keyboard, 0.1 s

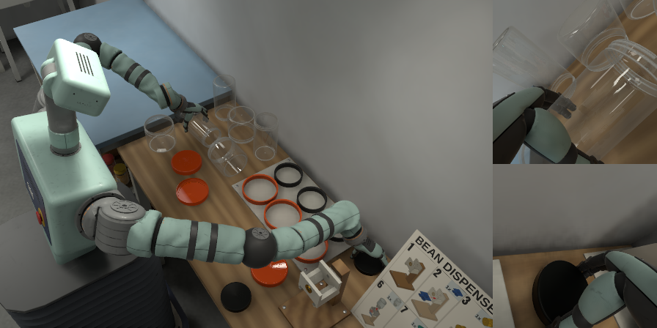R 342 1162 679, 0 100 0, 89 -1 -46, 78, tips 12 -3 105, 18 89 104, 3 86 105. L -184 1141 1232, 0 100 0, -78 0 -63, 72, tips 13 3 104, 17 -84 105, 3 -80 105. Base. Camera 1173, 0 74 67, 100 0 0

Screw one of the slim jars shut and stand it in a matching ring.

R> x16 thumb 0 2 0 index 0 -3 0 middle 0 -2 -1 L> x16
